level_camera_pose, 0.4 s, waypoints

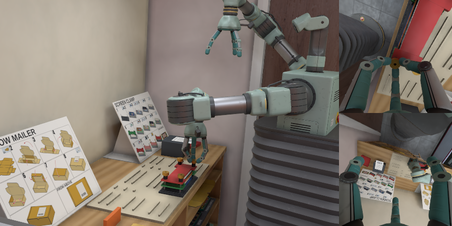R 244 65 1637, 0 100 0, -53 0 -85, 142, tips 0 -82 147, 71 41 147, -71 41 147. L 124 483 1473, 0 99 -13, -86 -7 -51, 18, tips 0 17 146, 16 -10 146, -13 -8 146. Base. Camera 577, 1 20 98, 100 -6 0
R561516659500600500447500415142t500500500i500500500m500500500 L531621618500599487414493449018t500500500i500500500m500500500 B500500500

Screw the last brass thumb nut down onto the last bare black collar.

L532621618489599493413494548005t501488495i485510492m510506495
